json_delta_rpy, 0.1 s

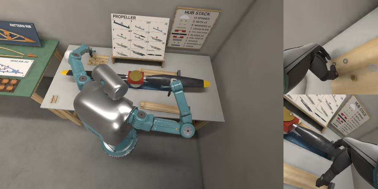R 451 -289 293, 0 0 -100, 97 26 0, 96, tips 15 -22 118, 21 115 118, 4 117 120. L 511 711 20, 0 0 -100, -71 -70 0, 14, tips 18 -26 106, 17 -67 107, 6 -43 75. Base. Camera -155 -367 1199, 42 23 -88, 55 -83 4

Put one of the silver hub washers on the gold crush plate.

{"left": {"position": {"x": 0.1, "y": 0.1, "z": -4.8}}}
